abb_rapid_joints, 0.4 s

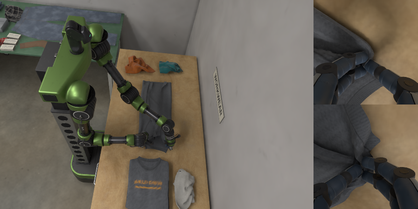R joints 0 -12 110 39 -81 116, 417 -143 818, 0 6 -100, -43 -90 -5, 0, tips 0 -14 145, 12 3 146, -12 0 146. L joints -33 38 46 20 -53 140, 610 -147 821, 0 10 -100, 43 -90 -9, 0, tips 0 7 145, 12 -5 147, -12 -5 147. Torso joints 658. Base. Camera 376 -890 2432, 7 57 -82, 99 2 10
T_ROB_R: MoveAbsJ [-0.3,-11.7,110.2,39.3,-80.5,115.6], vmax, fine, tool0;
T_ROB_R: g_MoveTo 0.0;
T_ROB_R: Set_thumb [0.0,-14.2,144.8];
T_ROB_R: Set_index [11.5,2.6,145.8];
T_ROB_R: Set_middle [-11.5,-0.1,146.4];
T_ROB_L: MoveAbsJ [-33.2,37.5,46.1,19.5,-53.4,140.1], vmax, fine, tool0;
T_ROB_L: g_MoveTo 0.0;
T_ROB_L: Set_thumb [0.0,6.6,145.1];
T_ROB_L: Set_index [11.5,-5.2,147.2];
T_ROB_L: Set_middle [-11.5,-5.0,146.8];
Set_torso [657.7];
Set_base [0.0,0.0,0.0];

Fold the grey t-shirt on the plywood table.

T_ROB_R: MoveAbsJ [-1.9,-11.8,112.7,38.2,-81.5,118.3], vmax, fine, tool0;
T_ROB_R: Set_thumb [0.0,13.7,129.5];
T_ROB_R: Set_index [11.5,-17.3,134.8];
T_ROB_R: Set_middle [-11.5,-21.6,133.7];
T_ROB_L: MoveAbsJ [-32.5,35.7,51.6,19.6,-56.9,140.6], vmax, fine, tool0;
T_ROB_L: Set_thumb [0.0,-20.5,127.4];
T_ROB_L: Set_index [11.5,17.8,133.9];
T_ROB_L: Set_middle [-11.5,17.3,133.6];
